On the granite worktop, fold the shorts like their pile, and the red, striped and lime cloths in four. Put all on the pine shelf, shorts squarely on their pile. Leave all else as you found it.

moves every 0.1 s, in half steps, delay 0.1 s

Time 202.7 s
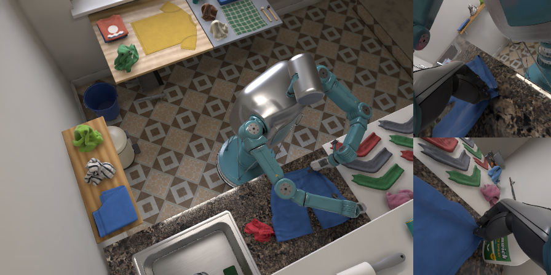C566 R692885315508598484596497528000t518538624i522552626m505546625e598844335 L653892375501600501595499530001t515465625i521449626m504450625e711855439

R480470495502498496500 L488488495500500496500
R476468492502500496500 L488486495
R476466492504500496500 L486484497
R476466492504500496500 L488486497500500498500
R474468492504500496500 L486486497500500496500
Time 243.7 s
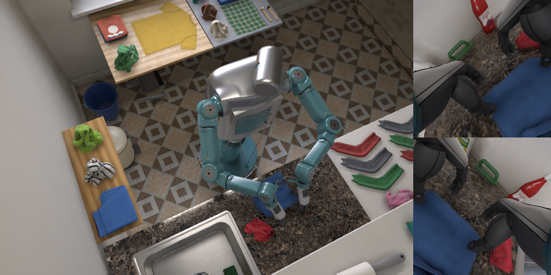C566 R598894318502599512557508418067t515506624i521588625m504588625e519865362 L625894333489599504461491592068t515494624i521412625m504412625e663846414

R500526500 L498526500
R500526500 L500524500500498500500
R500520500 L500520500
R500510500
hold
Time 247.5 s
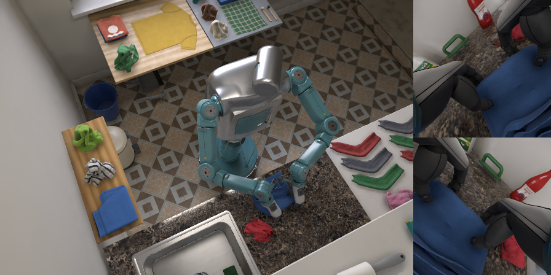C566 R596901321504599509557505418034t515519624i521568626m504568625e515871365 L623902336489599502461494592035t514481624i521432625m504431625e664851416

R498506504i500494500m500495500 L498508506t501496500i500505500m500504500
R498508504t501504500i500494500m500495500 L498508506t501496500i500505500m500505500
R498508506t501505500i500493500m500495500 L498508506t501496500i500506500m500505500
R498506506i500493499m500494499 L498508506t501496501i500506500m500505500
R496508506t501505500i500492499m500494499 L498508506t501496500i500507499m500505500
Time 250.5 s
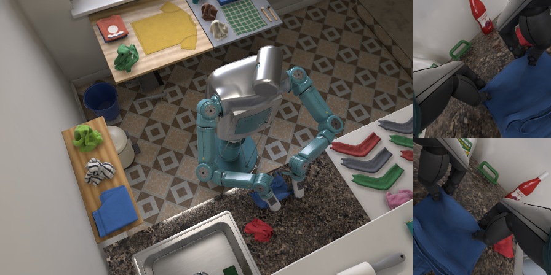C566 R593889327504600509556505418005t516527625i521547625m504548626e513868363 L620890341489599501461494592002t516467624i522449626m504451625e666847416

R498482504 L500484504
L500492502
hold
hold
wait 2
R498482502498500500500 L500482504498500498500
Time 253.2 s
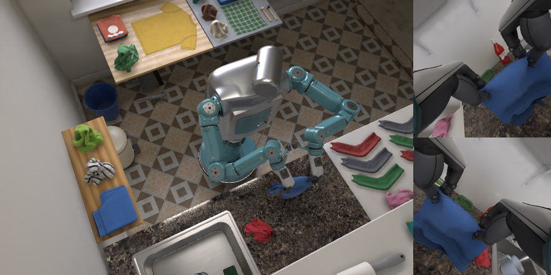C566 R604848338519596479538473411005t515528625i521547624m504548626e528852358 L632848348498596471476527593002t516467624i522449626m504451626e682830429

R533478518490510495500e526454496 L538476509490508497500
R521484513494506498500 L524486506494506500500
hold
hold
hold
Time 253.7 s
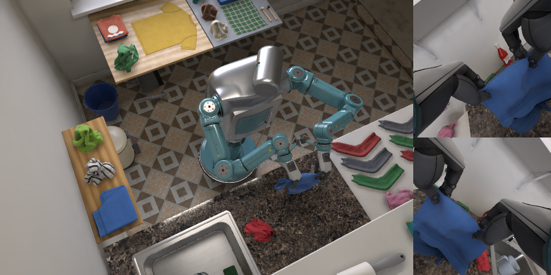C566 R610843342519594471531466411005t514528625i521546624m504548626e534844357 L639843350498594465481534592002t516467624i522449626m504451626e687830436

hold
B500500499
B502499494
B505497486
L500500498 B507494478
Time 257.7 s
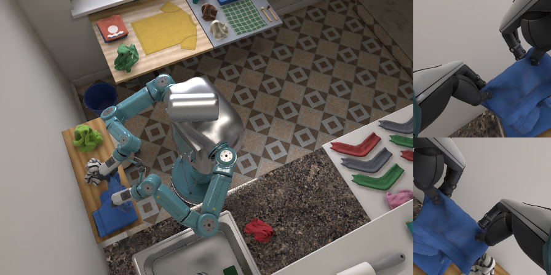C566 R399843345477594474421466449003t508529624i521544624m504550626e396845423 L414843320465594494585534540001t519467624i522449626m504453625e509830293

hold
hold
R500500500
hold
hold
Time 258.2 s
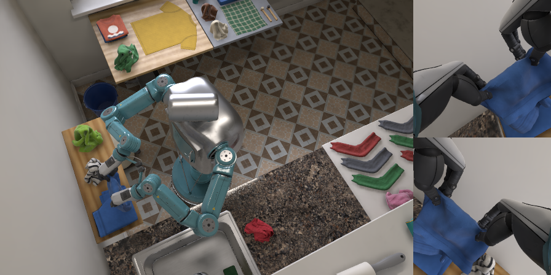C566 R399843345477594474421466449003t508529624i521544624m504550626e396845423 L413843320465594494585534540001t519467624i522449626m504453625e509830293

hold
hold
hold
hold
hold
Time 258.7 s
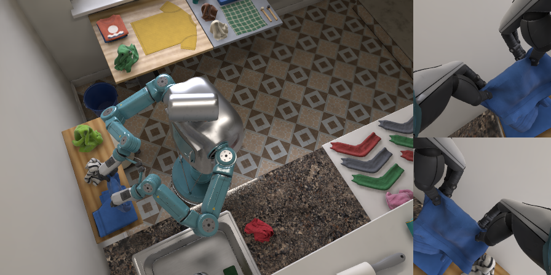C566 R399843345477594474421466449003t507529624i521544623m504550626e396845423 L413843320465594494585534540001t519467624i522449626m504453625e509830293

hold
hold
hold
hold
hold
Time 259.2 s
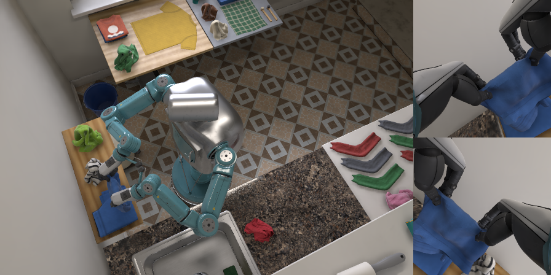C566 R399843345477594474421466449003t507529624i521544623m504550626e396845423 L413843320465594494585534540001t519467624i522449626m504453625e509830293

hold
hold
hold
hold
hold
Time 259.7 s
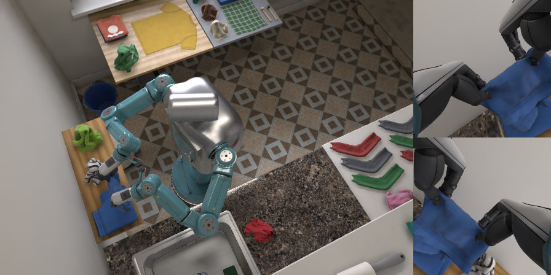C566 R399843345477594474421466449003t507529624i521544623m504550626e396845423 L413843320465594494585534540001t519467624i522449626m504453625e509830293

hold
hold
hold
hold
hold
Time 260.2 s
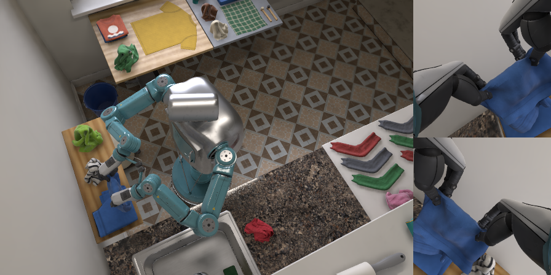C566 R399843345477594474421466449003t507529624i521544623m504550626e396845423 L413843320465594494585534540001t519467624i522449626m504453625e509830293

hold
hold
hold
R495500490496502506500e496490504 L495500488496502506500
R491500479493502514500e492478505 L490500475493502514500
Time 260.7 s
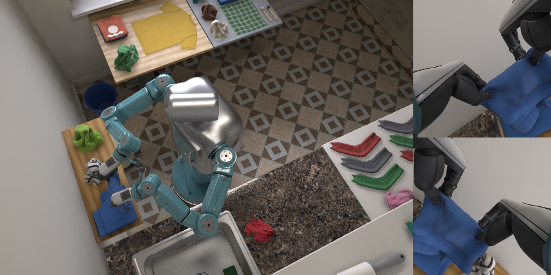C566 R399843345476594474421466449003t507529624i521544623m504550626e396844423 L413843320465593493585535540001t519467624i522449626m504453625e509830293

R488502473491502517500e492472505 L486502467493504518500
R488502473491502515500e494476504 L484502467493504518500t503452471
R486502475491502515500e496486502 L484502469493504518500
R484504477491502515500e500496500 L484504473491502517500
R483506479489502515500 L484504473491502517500
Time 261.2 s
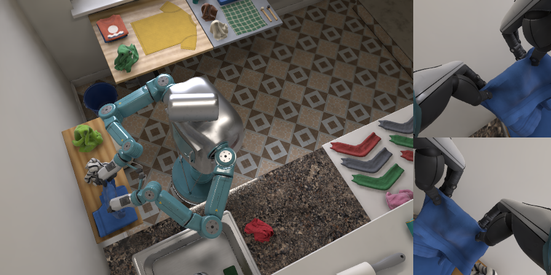C566 R395843338463587468426451454003t507529624i521544623m504550627e395839423 L409843312452587489580549535001t519466624i522449626m504453625e514835292

R483504481489502517500 L482504475493504518500
R483504483491504517500 L482504477493504518500
R481506483491504517500 L479504479493502518500
R479506487491502515500 L479504483493502518500
R479506489491500515500 L479504485491502517500
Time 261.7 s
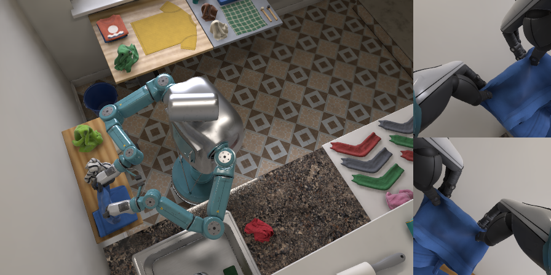C566 R391844333450578462433437461003t507529624i521544623m504551627e395841423 L404844306439578485572563529000t519466624i522449626m504453625e516841292

R479506491491498517500 L479504487491502517500
R479508491489498517500 L481506487493500518500
R479508491489500517500 L479506487495500520500
R478510493491500517500 L479506489493500520500
R478510493491498515500 L479506489493500520500
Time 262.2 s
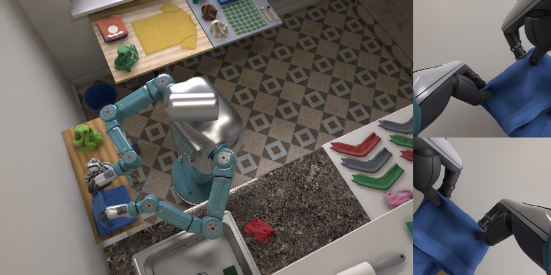C566 R385845329440566455443425466003t507530624i521544623m504551627e395844425 L398846303428566481562575524000t520466624i522448626m504453625e515849294

R476510492491498515500 L479508489493500520500
R477510490489498517500 L479508487493500520500
R477512490491498517500 L479510489493502518500
R476512492491500517500 L479508489493502518500e489538517
R478510495491500515500 L481510491493500518500e487538519
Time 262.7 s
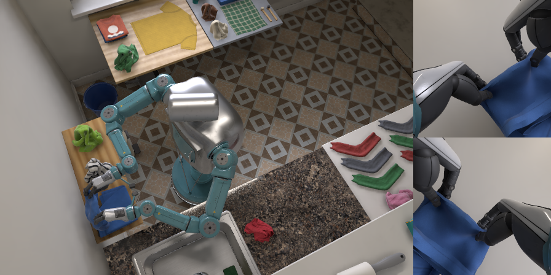C566 R379847327432553449455415472003t507530624i521544623m504551627e395848426 L392847300418553478550585518000t520466624i522448626m504453625e513858298

R486506497493498510500 L488506493e491528515
L496502498500500506500e495514508
R498500502500500502500
hold
hold
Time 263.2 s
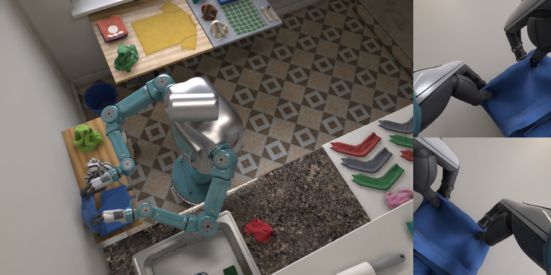C566 R377848326429547448460412475003t507530624i521544624m504551627e395849426 L390848299415547477544588516000t520466624i522448626m504453625e512862300

hold
hold
hold
hold
hold
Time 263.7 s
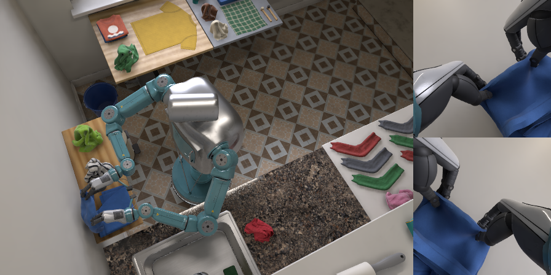C566 R377848326429547448460412475003t507530624i521544624m504551627e395849426 L390848299415547477544588516000t520466624i522448626m504453625e512862300

hold
hold
hold
hold
hold
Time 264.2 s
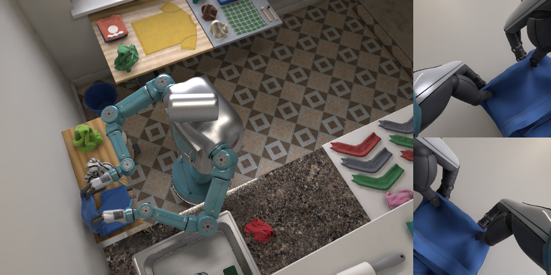C566 R377848326429547448460412475003t507530624i521544624m504551627e395849426 L390848299415547477544588516000t520466624i522448626m504453625e512862300

hold
hold
hold
hold
hold
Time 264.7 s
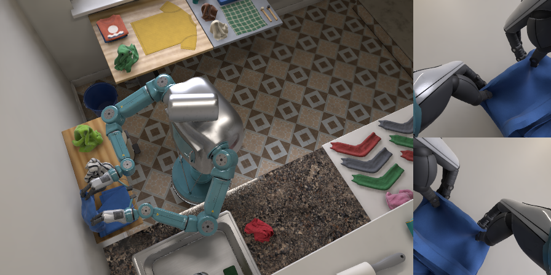C566 R377848326429547448460412475003t507530624i521544624m504551627e395849426 L390848299415547477544588516000t520466624i522448626m504453625e512862300

hold
hold
hold
hold
hold
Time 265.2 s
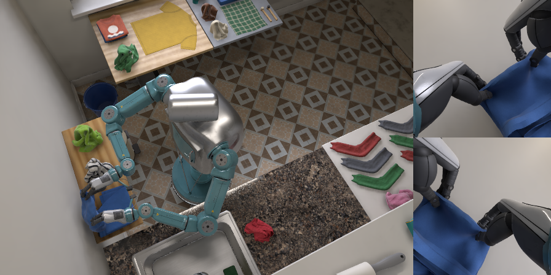C566 R377848326429547448460412475003t507530624i521544624m504551627e395849426 L390848299415547477544588516000t520466624i522448626m504453625e512862300

hold
hold
hold
hold
hold
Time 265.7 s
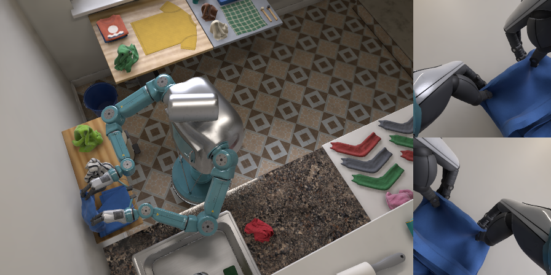C566 R377848326429547448460412475003t507530624i521544624m504551627e395849426 L390848299415547477544588516000t520466624i522448626m504453625e512862300

hold
hold
hold
hold
hold
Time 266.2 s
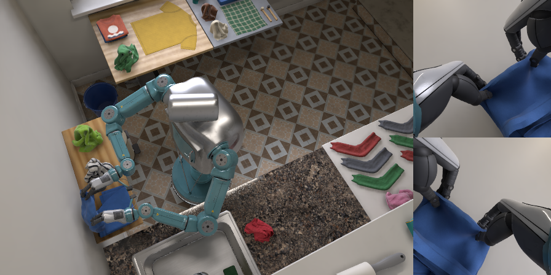C566 R377848326429547448460412475003t507530624i521544624m504551627e395849426 L390848299415547477544588516000t520466624i522448626m504453625e512862300

hold
hold
hold
R488502495 L488500493
R477504490 L477500486
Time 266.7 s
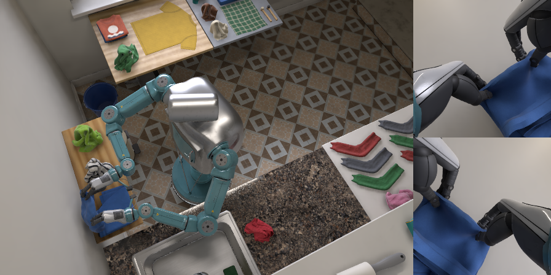C566 R377848326429547448460412475003t507530624i521544624m504551627e395849426 L390848299415547477544588516000t520466624i522448626m504453625e512862300

R469506488 L471502482
R469506488 L471504482
R473510488 L475506484
R475514490 L477510486
R484520495 L485516489
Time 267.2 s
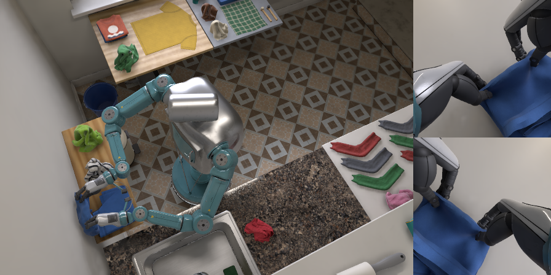C566 R370849322429547448460412475003t507530624i521544624m504551627e396849425 L383850296415547477545588516000t520466624i522448626m504453625e506862302

R492524499 L494520494500498500500
R498526500 L500522498
R498524502 L502522498
R498524502 L500522496
R500524502e502506502 L500522498
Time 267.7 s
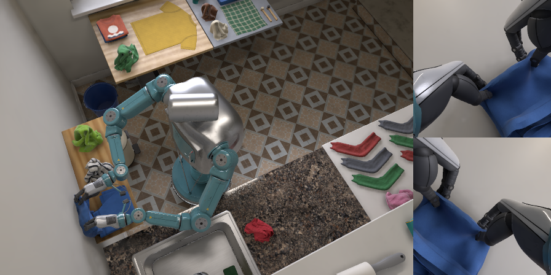C566 R368855321429547448460412475003t507530624i521544624m504551627e397852425 L381855295415547477545588516000t520466624i522448626m504453625e504866305

R504520504e500504502 L504518500
R506516506e500506504 L510514503
R509514509e500508506 L514510503
R511512509 L516508503
R513510509 L516508505
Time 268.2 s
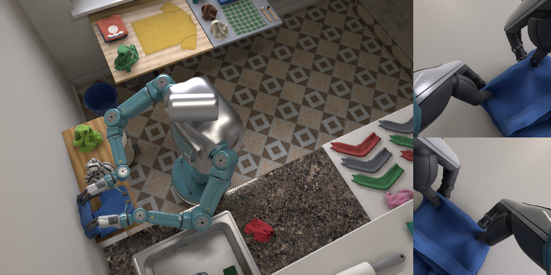C566 R370860322429547447460412475003t507530624i521545624m504551627e397854425 L383860296415547477545588516000t520466624i522448626m504453625e507870307

R513510509 L516506505
R513510509 L516508505
R513510509 L516506505
R513510509 L516508505
R515510511 L516508505
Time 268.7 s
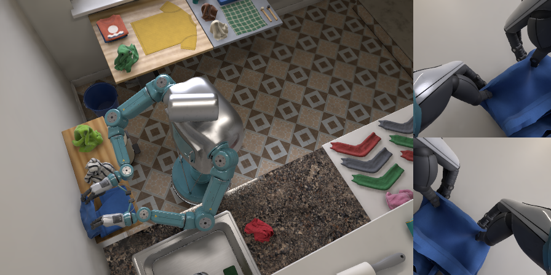C566 R373862324429547447460412475003t507530624i521544624m504551627e398855426 L386862297415547477545588516000t520466624i522448626m504453625e509872307

R515510511 L516506505e516504497
R513508509 L516506505e516502497
R508506507
hold
L502498498
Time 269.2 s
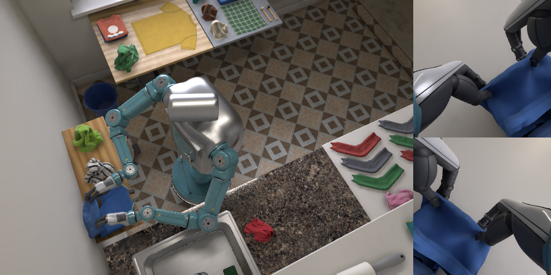C566 R377864326429547447460412475003t507530624i521545624m504551627e398857427 L390864299415547477545588516000t520466624i522448626m504453625e513873307

hold
hold
hold
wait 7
R502510504 L504508498
R506520504 L508518501
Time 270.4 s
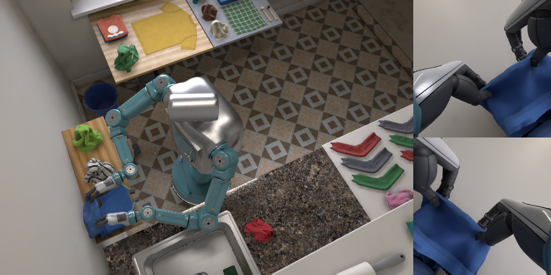C566 R377864326429547447460412475003t507530624i521545624m504551627e398857427 L390864299415547477545588516000t520466624i522448626m504453625e513874307

R512526507 L512522503
R513524509 L516520503
R515522509 L518518505
R517518509e502506504 L520514505500500502500
R521514511e500504504 L522512505
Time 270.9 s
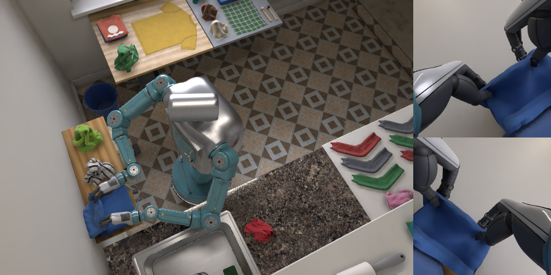C566 R380869327429547448460412475003t507530624i521545624m504551627e399860428 L393869300415547477545588516000t520466624i522448626m504453625e516878309

R523510514 L526508508
R523510514 L526506508
R523508514 L526504508
R523506514 L526502508
R523506514 L525502510
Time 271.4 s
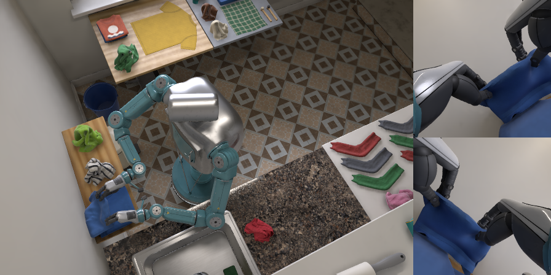C566 R387872330429547447460412475003t507530624i521545624m504551627e400863428 L400872303415547477544588516000t520466624i522448626m504453625e523881310

R523508514 L526502508
R523510514500500502500 L526506508e524502500
R523510512 L524508508e524504502
R523510512 L524510508e524508508
R523512514 L524508508500500502500e523512510
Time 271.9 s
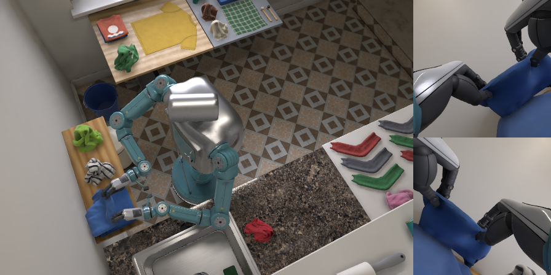C566 R392874333429546447461411475003t507530624i521545624m504551627e401865428 L406874306415547477544588516000t520466624i522448626m504453625e529882311

R521514513500500502500 L524510508i494536478e523512512
R521516511 L524512508500498502500e523512512
R521514511 L522512507500498504500e523512514
R521516511498500502500 L522514507e523516516
R519516513 L522514507500500504500e523516520
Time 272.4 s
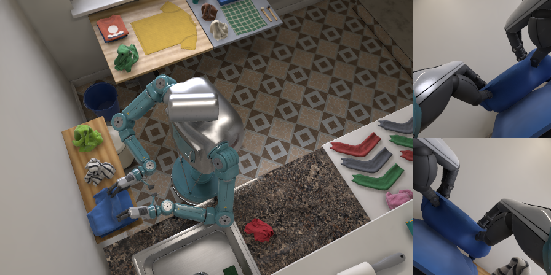C566 R398877335428545447462411476003t507530624i521545624m504551627e403868429 L411877309414545476542589515000t520466624i522448626m504453625e535885314

R519518513498500502500 L522514507e523518522
R519518511500500504500 L522514507498500504500e522518526
R519520511500500504500 L520516507
R517518511 L518514507500500504500
R511514509498498502500 L512508505
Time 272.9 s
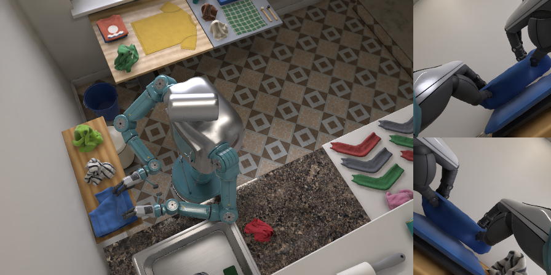C566 R403881338427543446464410477003t507530624i521545624m504551627e406871429 L416881311413543476541590514000t520466624i522448626m504453625e540889320

hold
R500502502500500500500
hold
hold
hold
Le498496494
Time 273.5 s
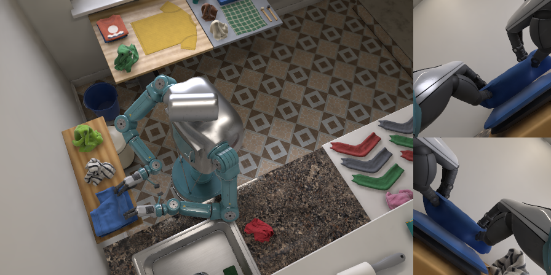C566 R403882338427542446464409477003t507530624i521545624m504551627e406872429 L417882311413542476540591514000t520466624i522448626m504453625e541890321

Le498480472
Le497462452
R500500502 Le493452447
Le491450449
Le487450451
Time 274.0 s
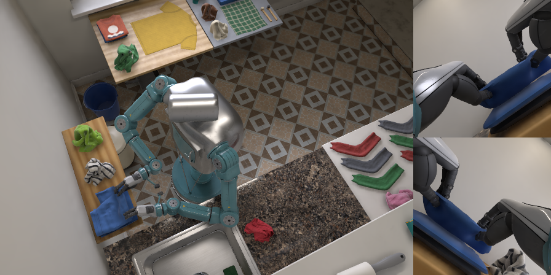C566 R403882338427542446464409477003t507530624i521545624m504551627e406872429 L417882312412542477540591514000t520466624i522448626m504453625e540881311

Re496494498 Le485450455
Le483448459
Le480450465
Le478450466
Le476452470
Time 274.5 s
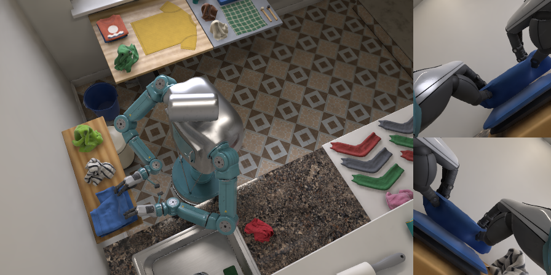C566 R403882338427542446464409478003t507530624i521545624m504551627e405871429 L417882312412542477540591514000t520466624i522448626m504453625e535869301

L500500496e478456474
Le485472485
hold
hold
hold
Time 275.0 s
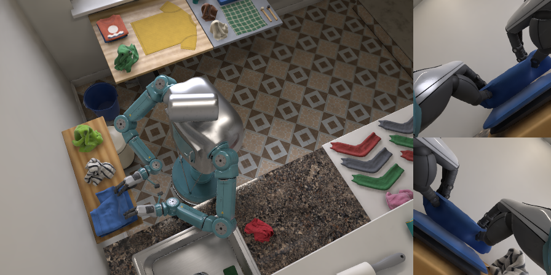C566 R403882338427542446464409477003t507530624i521545624m504551627e405871429 L417882311412542477540591514000t520466624i522448626m504453625e532863297

R506506504 L506504498
R510512505500500502500 L510510501500498502500
R514514505 L514512501
R512514507e512518507 L514514501498500502500
R512516507e513524511 L514514501498500502500
R512516507e513524511 L514514501
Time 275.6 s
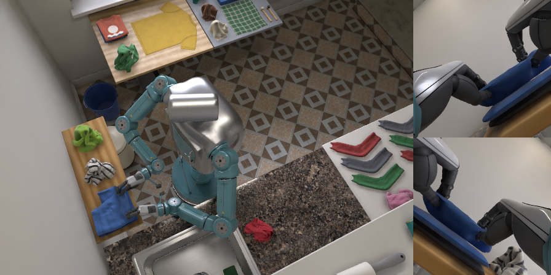C566 R406884339427541446465409478003t507530624i521545624m504551627e407873429 L419884312412541476539591514000t520466624i522448626m504453625e534864298

R514516507500500502500 L514514501
R512514507 L512512501500498502500
R508510505
R504504502500498500500
R502502502 L502500496
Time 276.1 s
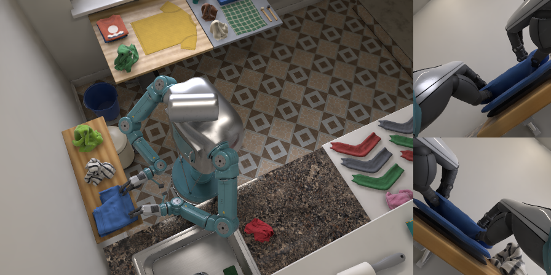C566 R408887340426540446466409478003t507530624i521545624m504551627e410877430 L422887313412540476538591514000t520466624i522448626m504453625e535866299

hold
hold
R500500502t513547475i496474483m502481488 Lt503455474i495534480m501514491
R500498502t510531488i498490494m501494494 L500496498t499472487i497517491m500501496
R500496502t508505498i500515501m500514499 L500494498t496499498i499491500m500484501
R500496502t507490501i500524502m500520499 L500494498500500500500t495514500i499480500m500480500
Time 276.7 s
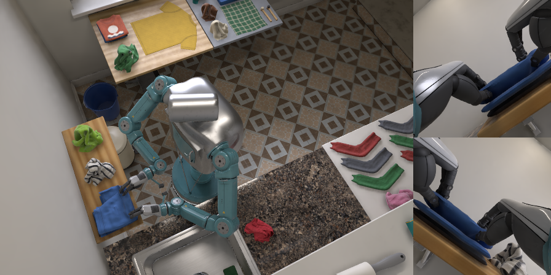C566 R408887340427540445466409478004t508532623i523547624m504554627e409877430 L422887313412540476538591514002t520465624i524447626m504450625e535865298

R500496502t507486501i498525500m500519498 L500496500t495517501i497478499m500480500
R500496500t504485501i498520499 L500494500t497517501i497484498m500485500
R500494500t501495500i499507499m500504499 L500494500t499505500i499495499m500493500
R502494500i500500501m500499500 L500494500i500501500m500499500
R500494500t499502501i500497501m500498501 L500496500t501498500
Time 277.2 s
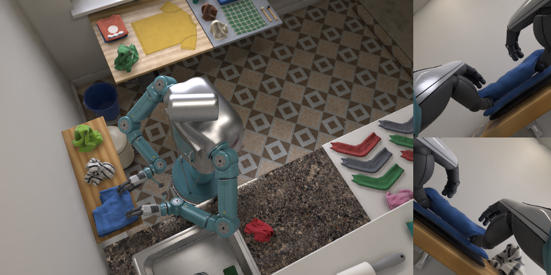C566 R408885340427541445466409478041t516519624i521576625m504575624e409877430 L422885313412540476538591514041t514482624i521425625m504426625e536865298

R500494500 L502496500t501498500
R500494500t500501500 L502494500
R500496500 L500494500
R500496500 L500494500
R500496500 L500494500
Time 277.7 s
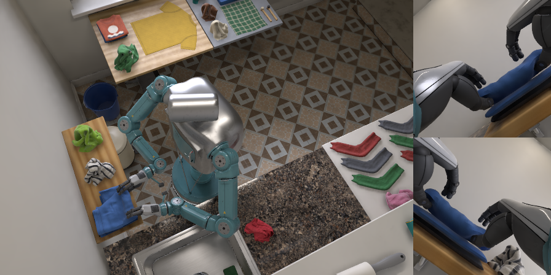C566 R409884340427541445466409478038t515520624i521573626m504573625e409876430 L422884313412540476538591514038t515480624i521427625m504427625e536864298

R500496500
hold
hold
hold
R510500505500500498500 L510500505500500498500
R519500509e512514505 L519500509
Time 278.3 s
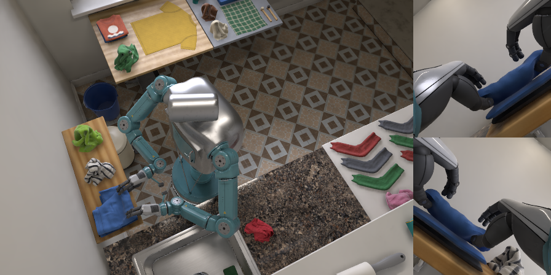C566 R409884340427541445466409478038t515520624i521573626m504573625e409876430 L422883313412541476538591514038t515480624i521427625m504427625e537864298

R525498512e516520507 L523500514
R525498512502502498500e518520505 L523500514500502498500
R523500510e518518505 L523500514
R523500510502500498500e518518505 L523500512502500496500
R525498512502500496500e516520507 L525498514502500494500
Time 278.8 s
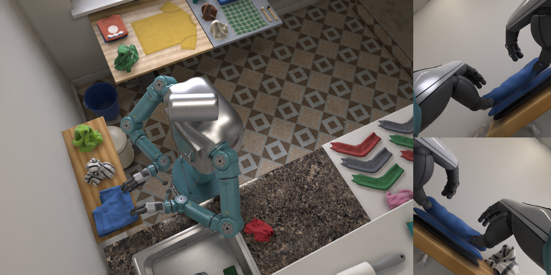C566 R415883343427543446464410477038t515520624i521573626m504573625e413881432 L428883316412542476540591514038t515480624i521427625m504427625e541862298

R525494512505500492500e518520505 L523496512503500492500
R523480510507500488500e520518503 L521482509505500488500
R520466507509502485500e522516499 L518466507507498482500
R512458505509502483500e517508491 L512456507507498482500
R506458502509502487500 L506458504505500484500
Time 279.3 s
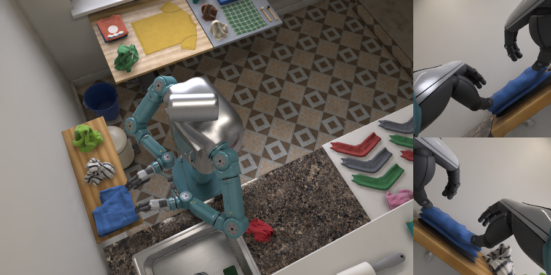C566 R420880346431551449457414473038t515520624i521573626m504573625e417885433 L433880318417551477548586517038t515480624i521427625m504427625e545858296

R502472502505500492500 L502472502503500490500
hold
hold
hold
R494486498509496491500t500497500i500503500m500503500 L494492496503498492500t500504500i500497500m500496500
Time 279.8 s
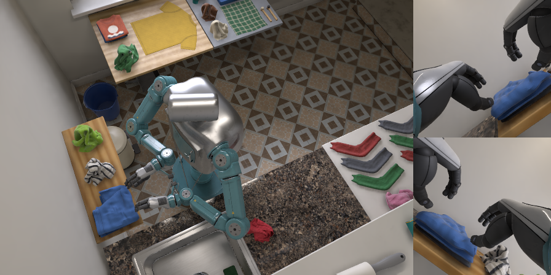C566 R421874346434557451451418470038t515520624i521573626m504573625e418885431 L434874319421558479554582519038t515480624i521427625m504427625e546854295

R490472497519492483500t500493500i500507500m500508500 L490484495505498486500i500496500m500495500
R488466497523488480500m500507500 L488478495505498482500t500504500i500496500
R488468497522486477500 L490480497505498480500
R488468499522486477500e483474485 L492478497505496480500
R488468501524488478500 L490480497503496480500
